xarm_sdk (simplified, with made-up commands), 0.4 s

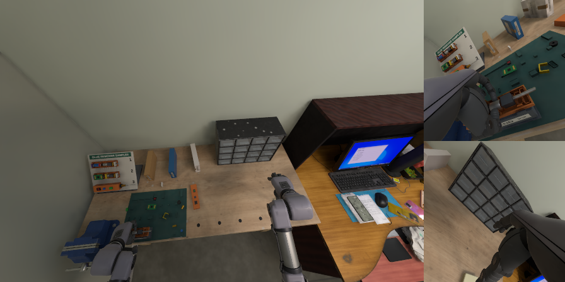R 445 -337 1108, 8 -22 -97, 100 -2 9, 96, tips 15 -12 123, 26 105 124, 5 106 125, -16 106 122, -40 102 103. L 347 381 943, 0 0 -100, -98 -20 0, 7, tips 14 -31 109, 22 -59 110, 5 -45 62, -12 -43 56, -28 -40 51. Base. Camera 235 -7 1804, 61 -6 -79, -9 -100 0
right.set_servo_cartesian([444.6, -337.2, 1107.6, 174.6, 12.6, 87.5])
right.set_gripper_position(850)
right.move_thumb(15.1, -12.1, 123.0)
right.move_index(25.9, 105.4, 124.4)
right.move_middle(5.0, 106.3, 125.3)
right.move_ring(-16.1, 106.2, 121.7)
right.move_little(-39.7, 102.0, 103.2)
left.set_servo_cartesian([347.2, 381.5, 943.1, -179.8, 0.1, -78.6])
left.set_gripper_position(58)
left.move_thumb(14.3, -30.6, 108.6)
left.move_index(21.9, -59.1, 110.3)
left.move_middle(5.0, -45.2, 62.2)
left.move_ring(-11.8, -43.1, 55.6)
left.move_little(-27.8, -40.3, 50.6)
base.move(0.0, 0.0, 0.0)

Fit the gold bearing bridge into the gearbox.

right.move_thumb(15.0, -12.0, 123.1)
right.move_ring(-16.1, 106.2, 121.8)
left.set_servo_cartesian([347.3, 377.4, 951.1, -179.8, 0.1, -79.6])
left.set_gripper_position(124)
left.move_thumb(14.8, -25.6, 108.5)
left.move_index(22.5, -65.2, 110.2)
left.move_middle(5.0, -44.7, 65.2)
left.move_ring(-11.7, -42.2, 57.7)
left.move_little(-27.7, -39.9, 52.6)
base.move(0.1, 0.0, 0.0)
